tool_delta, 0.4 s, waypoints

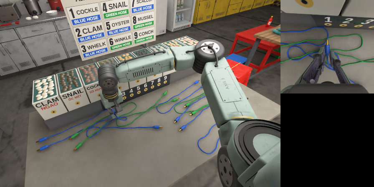R -161 549 486, -10 98 17, 86 0 50, 14. Base. Camera 608, -4 67 75, 100 6 0

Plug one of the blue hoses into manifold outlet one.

R521500516500500502486 B500500500
